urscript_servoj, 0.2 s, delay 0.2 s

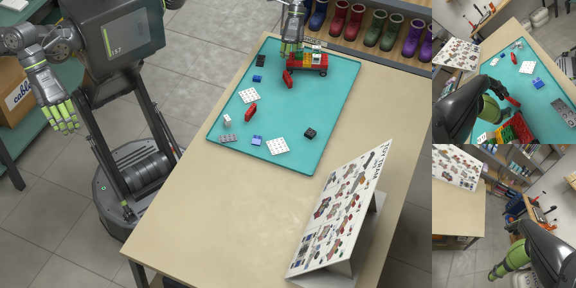R joints 6 114 31 118 -73 79 -142, 367 -325 1263, 0 0 -100, 100 0 0, 96, tips 15 -12 123, 21 106 124, 4 106 125, -13 107 122, -28 104 102. L joints 61 108 -87 91 142 -58 -89, 276 541 940, 1 -2 -100, -65 76 -2, 22, tips 15 -28 124, 24 -66 126, 6 -65 125, -10 -41 64, -21 -38 57. Torso joints 457. Base. Camera 1391 -532 2323, -52 34 -78, 58 81 -3
servoj([0.1073, 1.9892, 0.5421, 2.0515, -1.2673, 1.3781, -2.4709]) # right
rq_move(0) # right
set_thumb([0.015, -0.012, 0.123]) # right
set_index([0.021, 0.106, 0.124]) # right
set_middle([0.004, 0.106, 0.125]) # right
set_ring([-0.013, 0.107, 0.122]) # right
set_little([-0.028, 0.104, 0.102]) # right
servoj([1.0671, 1.8816, -1.5241, 1.5813, 2.4750, -1.0115, -1.5612]) # left
rq_move(196) # left
set_thumb([0.015, -0.028, 0.124]) # left
set_index([0.024, -0.066, 0.126]) # left
set_middle([0.006, -0.065, 0.125]) # left
set_ring([-0.010, -0.041, 0.064]) # left
set_little([-0.021, -0.038, 0.057]) # left
set_torso([0.457])
set_base([0.000, 0.000, 0.0000])

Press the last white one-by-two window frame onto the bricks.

servoj([1.0323, 1.7839, -1.4392, 1.8249, 2.3101, -0.9618, -1.4569]) # left
rq_move(194) # left
set_index([0.023, -0.065, 0.126]) # left
set_ring([-0.010, -0.041, 0.066]) # left
set_little([-0.021, -0.039, 0.059]) # left
set_base([0.000, 0.000, -0.0004])
